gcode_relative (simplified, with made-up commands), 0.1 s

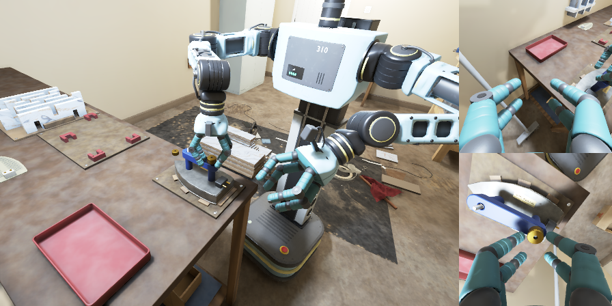R 539 -8 127, 9 7 -99, -64 77 0, 31, tips 18 -23 131, 19 24 131, -19 22 131, -19 -22 131. L 560 206 179, 72 -41 -57, -49 -87 0, 44, tips 19 30 131, 19 -30 131, -19 -30 131, -19 30 131. Base. Camera 862 370 491, -60 -57 -57, -71 70 5

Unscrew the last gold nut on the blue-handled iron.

T1 G91 G1 X0.6 Y-3.4 Z0.0 A0.0 B0.0 C-11.8 S31.6
T2 G91 G1 X0.0 Y0.0 Z0.0 A0.0 B0.0 C0.0 S43.6
